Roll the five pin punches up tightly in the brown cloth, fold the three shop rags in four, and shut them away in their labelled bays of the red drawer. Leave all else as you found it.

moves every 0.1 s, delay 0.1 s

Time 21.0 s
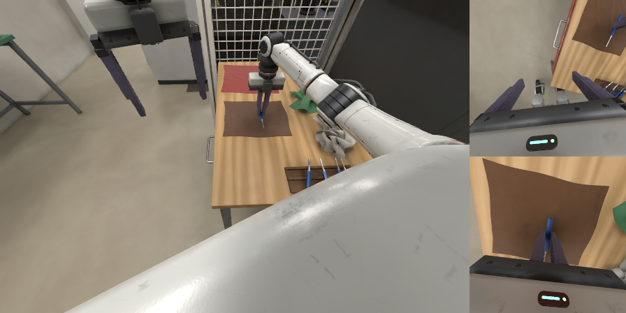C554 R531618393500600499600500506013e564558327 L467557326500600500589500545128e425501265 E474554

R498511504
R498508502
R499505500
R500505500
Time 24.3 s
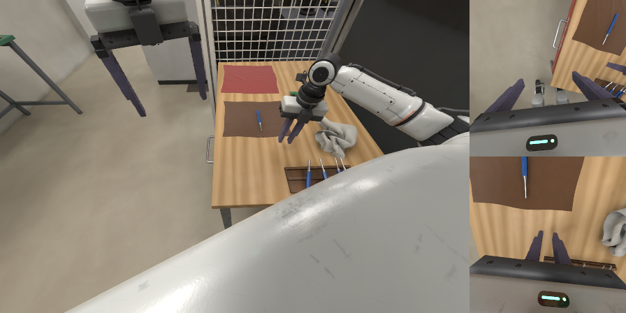C554 R551615348488599502599512495025e617558300 L467557326500600500589500545128e425502265 E474554

R511499470499503505500e519414482
R509498472498503505500e505415486
R513498468499505506500e497421479
R517498462499506506500e495432471
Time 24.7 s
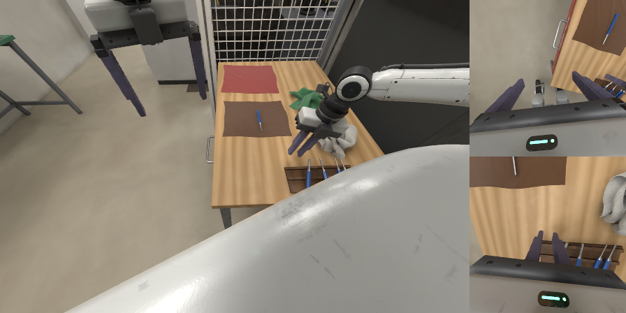C554 R556614333481598502597519489025e627524290 L467557326500600500589500545128e425501265 E474554

R519498460499507507500
R517498461500506507500
R510501469500504504500
R503505478
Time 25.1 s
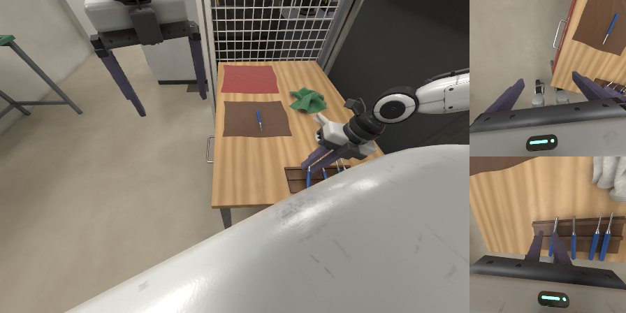C554 R564613317471596504594529479025e624499276 L467557326500600500589500545128e425501265 E474554

R501508482
R500507483
R500504489
hold
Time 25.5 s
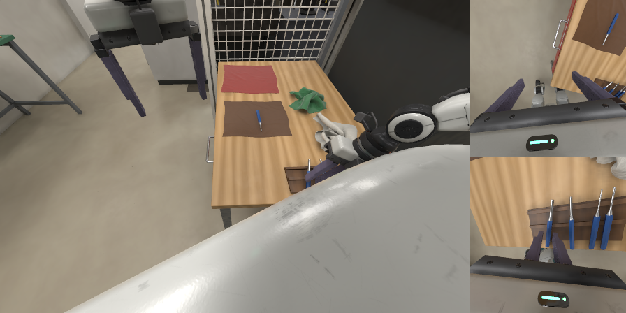C554 R565616308471595504593530478025e623495274 L467557326500600500589500545128e425501265 E474554

hold
hold
hold
R499505501
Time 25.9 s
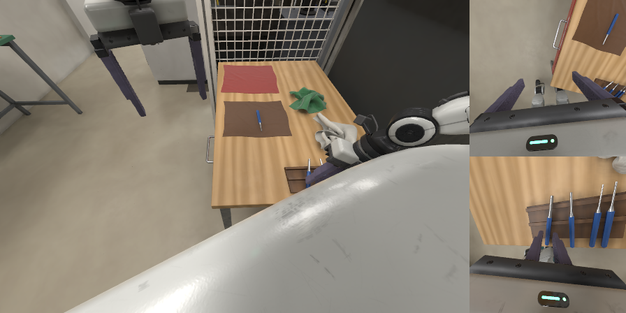C554 R565616307471596504593529478025e623495274 L467557326500600500589500545128e425501265 E474554

R497510501
R497512501
R497511500
R498507499
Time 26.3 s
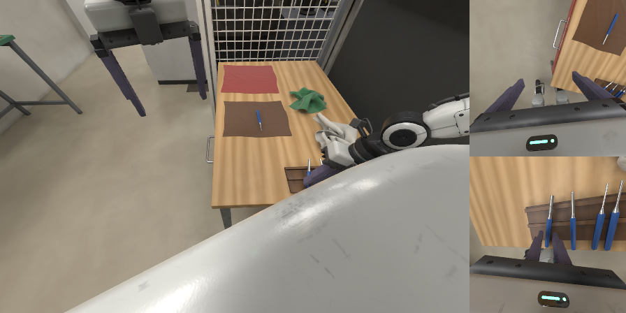C554 R564620307471596504593529478025e623497278 L467557326500600500589500545128e425501265 E474554

hold
hold
R500500500500500500492
hold
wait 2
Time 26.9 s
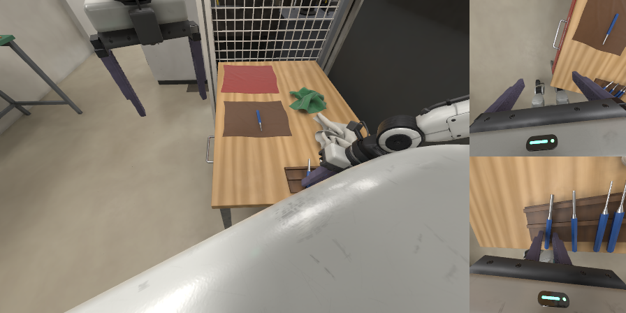C554 R564622307471596504593529478025e624499279 L467557326500600500589500545128e425501265 E474554

hold
R500500500500500500493
hold
R500501500500500500495
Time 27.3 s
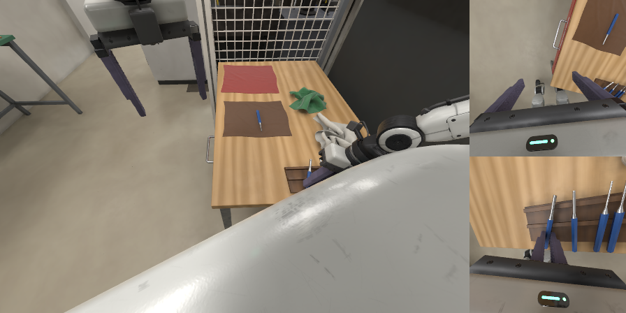C554 R563622307471596504593529478013e624499279 L467557326500600500589500545128e425501265 E474554

hold
R500501500500500500495
hold
hold
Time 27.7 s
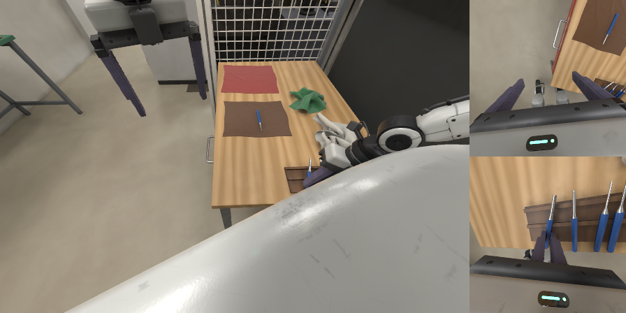C554 R563622307471595504593530478012e624499279 L467557326500600500589500545128e425501265 E474554

R502496502
R503490504
R503487505
R503486506500500500492
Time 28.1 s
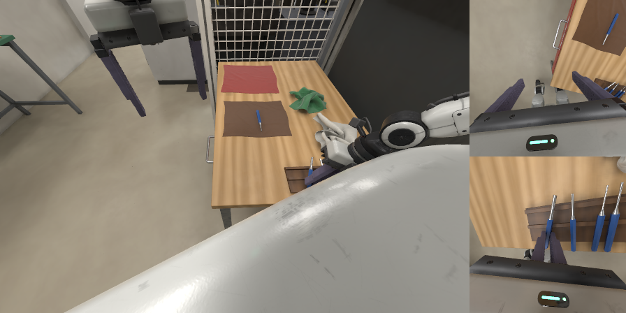C554 R564619308471596504593529478011e623497277 L467557326500600500589500545128e425501265 E474554

R502485512
R500483518
R499481521
R498482520
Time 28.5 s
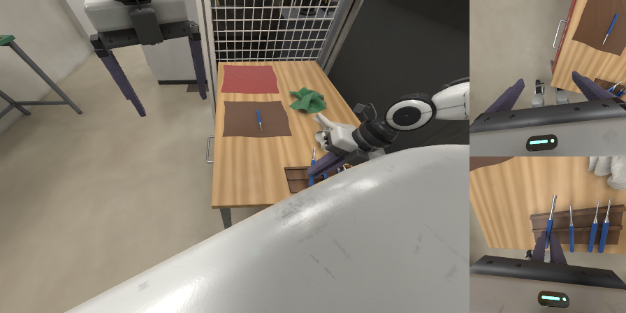C554 R565612314471596504593529478011e624496274 L467557326500600500589500545128e425501265 E474554

R499489512
hold
hold
hold
hold
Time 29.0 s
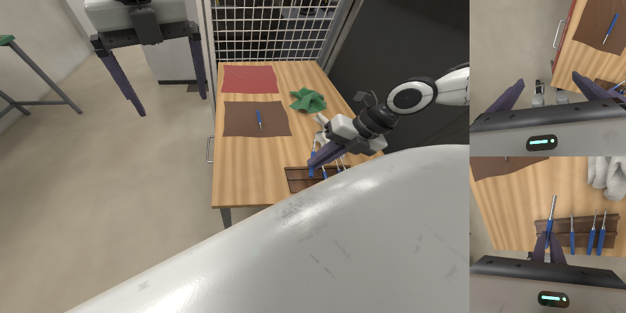C554 R564608318471596504593530478011e624497273 L467557326500600500589500545128e425501265 E474554

R500500501500499500500
R500501503
R500502507500497499500e504510506
R500504510500496498500e506518509
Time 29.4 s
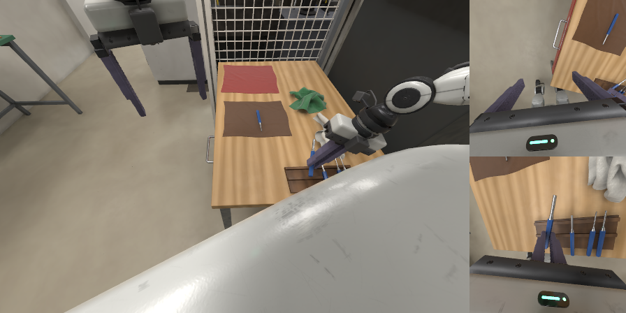C554 R565608319471596503593529479011e625497273 L467557326500600500589500545128e425501265 E474554

R499505513500495497500e507523511
R499505516500494497500e508528512
R499505520500494497500e507534515
R498506523500494496500e505538519
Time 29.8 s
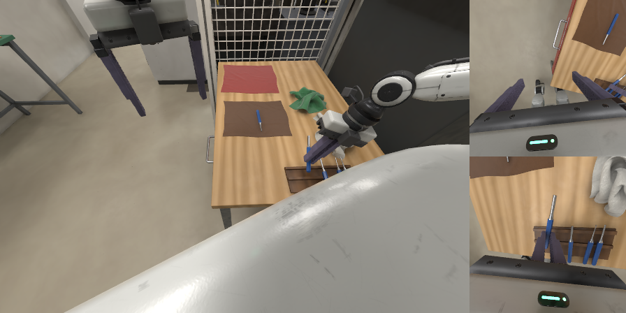C554 R564610326475597500596525487011e628507278 L467556326500600500589500545128e425501265 E474554

R497506525500494495500e503541520
R496505528501494495500e499542521
R494504530501494495500e494543524
R493504531501495495500e489544526
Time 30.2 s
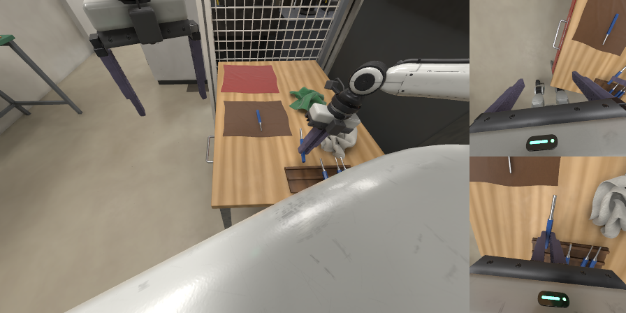C554 R563613337481598498598519497011e629525287 L467556326500600500589500545128e425501265 E474554

R491502532501496495500e483540528
R488500532501496495500
R486498531502497494500
R485497527502498494500
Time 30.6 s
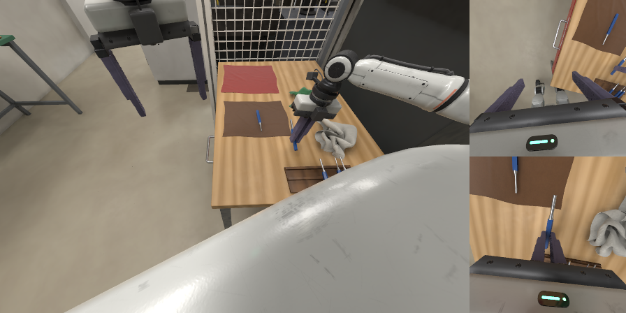C554 R558614351489599498599511503011e621544299 L467557326500600500589500545128e425501265 E474554

R484494524502498495500
R484493520501499496500
R485493515501500496500e475515517
R486493511501500497500e478514513
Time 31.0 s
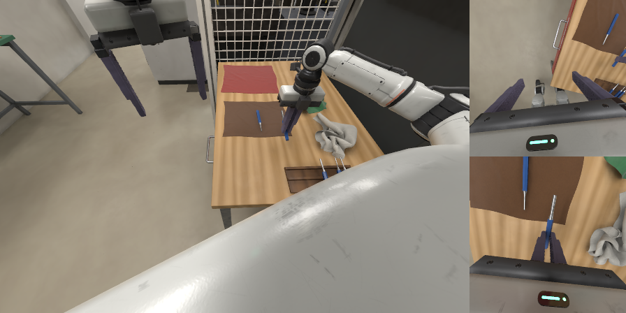C554 R551611361497600499600503505011e609553310 L467557326500600500589500545128e425501265 E474554

R489495507501500497500e483509510
R493496505e489504507
R497498502
hold
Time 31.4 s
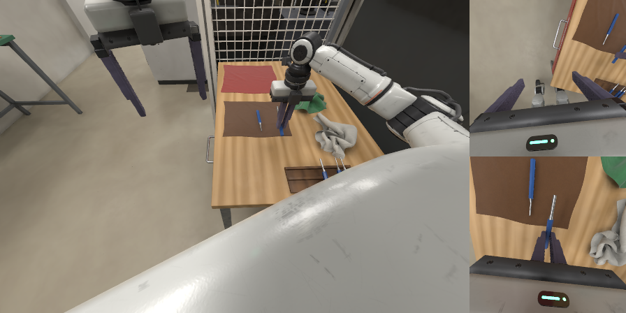C554 R547609364500600500600500505011e601557314 L467557326500600500589500545128e425501265 E474554

R500499500
hold
hold
R494506516497499500500
R488511532494499500500
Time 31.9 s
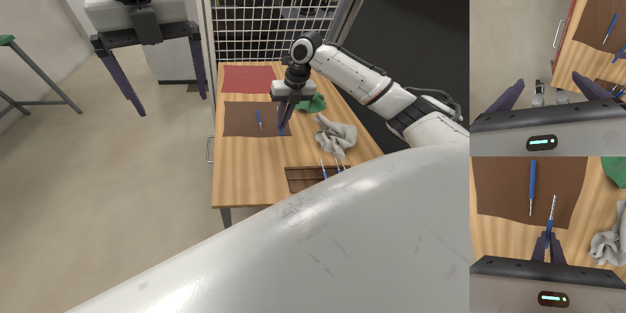C554 R546609365500600500600500505011e601557315 L467557326500600500589500545128e425501265 E474554

R485513538493500499500
R485512538495500499500
R488510532496500499500
R491508526497500499500
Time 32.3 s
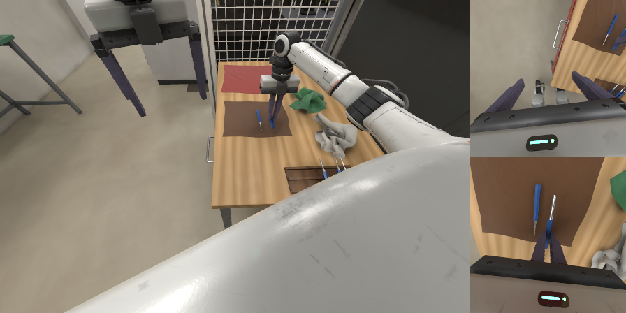C554 R540615381500599488600500506011e581558324 L467557326500600500589500545128e425501265 E474554

R492507523498500500500
R494507518499500500500
R497508511
R500509507
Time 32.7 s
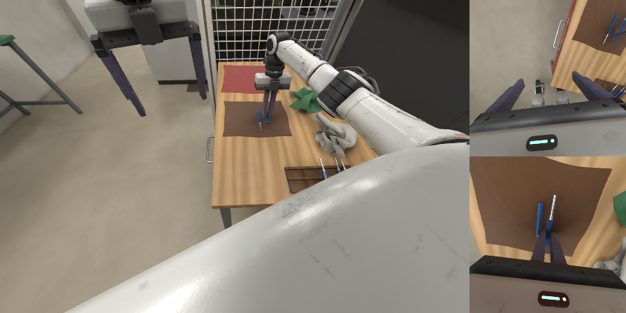C554 R537618389500599484600500506011e563552329 L467557326500600500589500545128e425501265 E474554

R500510506
R500508504
R500505502
R501505501
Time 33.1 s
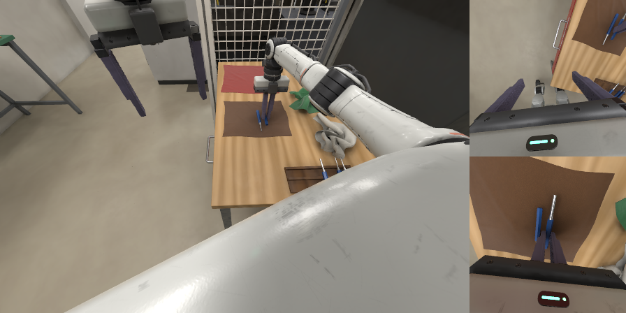C554 R537622391501599484600500506011e558551329 L467557326500600500589500545128e425501265 E474554

R500504500
R499503500
R499501500
hold
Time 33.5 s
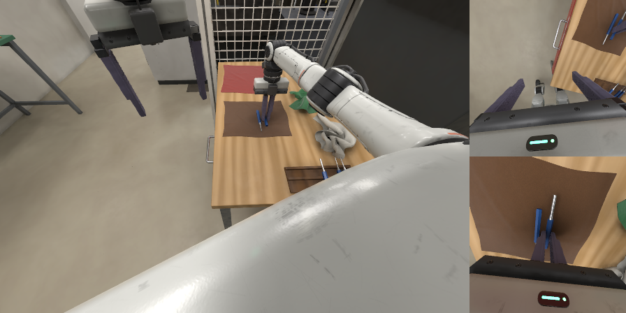C554 R537624391501599484600500506011e556551329 L467557326500600500589500545128e425501265 E474554

hold
R501501500500500500510
R501501500500500500505
hold
hold
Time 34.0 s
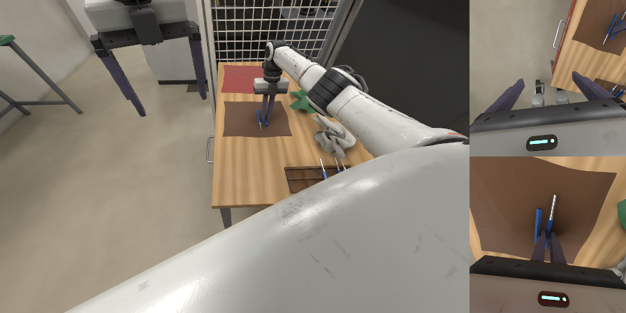C554 R537624391501599484600500506011e556551329 L467557326500600500589500545128e425501265 E474554

hold
R500499501
R500495500
R500492499
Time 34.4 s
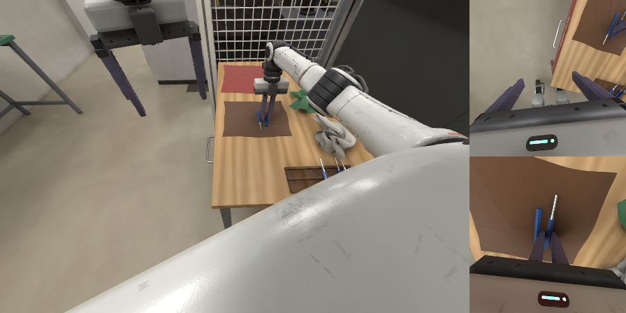C554 R537624391501599484600500506016e556551329 L467557326500600500589500545128e425501265 E474554

R501491499
R500490500
R500490500
R500491499
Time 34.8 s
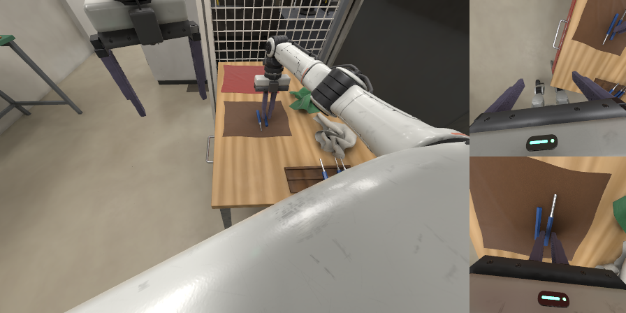C554 R537620391501599484600500506016e559551329 L467557326500600500589500545128e425501265 E474554

R500494499
hold
hold
hold
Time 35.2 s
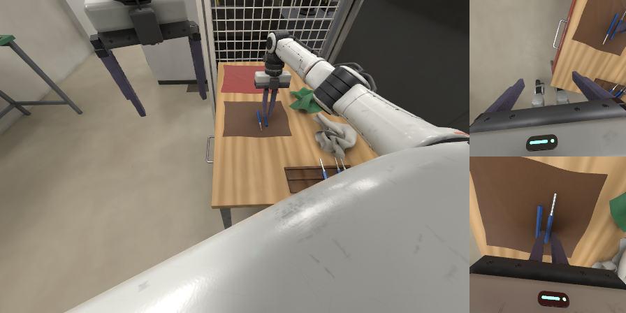C554 R537617390501599484600500506016e560550329 L467557326500600500589500545128e425501265 E474554

R503499493501500500503
R506498485503500500500
R509498481504500500500
R509498477504500500504
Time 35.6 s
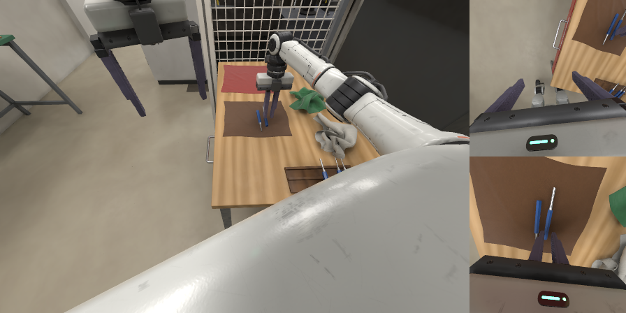C554 R539617386501599488600500506019e568555328 L467557326500600500589500545128e425501265 E474554

R511497472505500500500e547510483
R513496468506500501500
R513496466506500501500
R515496464504500502500
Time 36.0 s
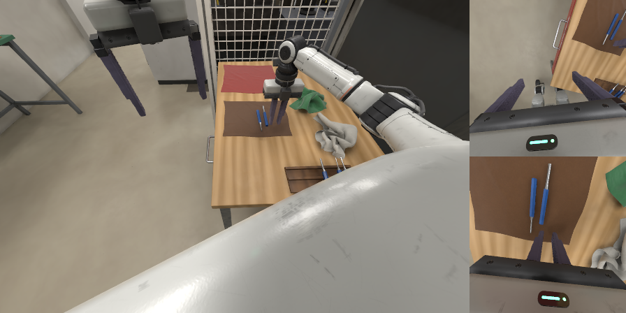C554 R544615374501600498600499506021e589559320 L467556326500600500589500545128e425501265 E474554

R521498461502500503500
R525499460502501504503
R526499459501501505500
R526499458501501505500
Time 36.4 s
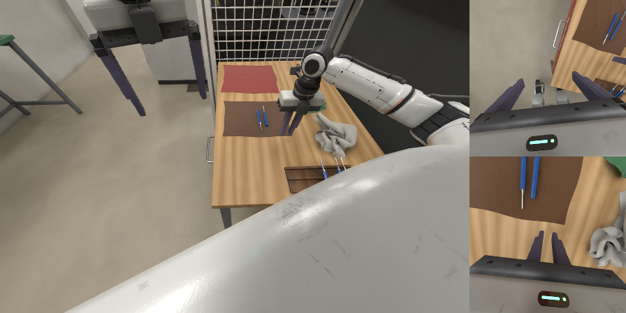C554 R554614357497600503600503505021e610556308 L467556326500600500589500545128e425501265 E474554

R526499459501501504500
R525499458501501504500
R525499458501501504500e518423460
R526499459501501504500e507429460
